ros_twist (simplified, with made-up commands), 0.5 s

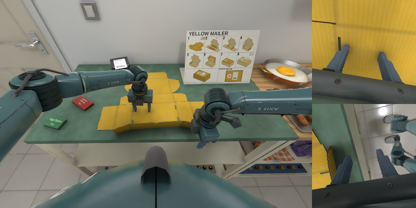R 345 -166 58, 0 0 -100, -100 -5 0, 50. L 530 71 15, 0 0 -100, -5 -100 0, 60. Base. Head 0 48. Camera 106 0 524, 67 0 -74, 0 -100 0

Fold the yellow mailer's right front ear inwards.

right_twist: {linear: {x: 0.080, y: -0.014, z: 0.000}, angular: {x: 0.00, y: 0.00, z: 0.05}}
right_gripper: {position: 0.080}
left_twist: {linear: {x: 0.004, y: -0.002, z: 0.000}, angular: {x: 0.00, y: 0.00, z: 0.00}}
left_gripper: {position: 0.060}
cmd_vel: {linear: {x: 0.000, y: 0.000}, angular: {z: 0.000}}
head: {pan: 0.00, tilt: 0.00}
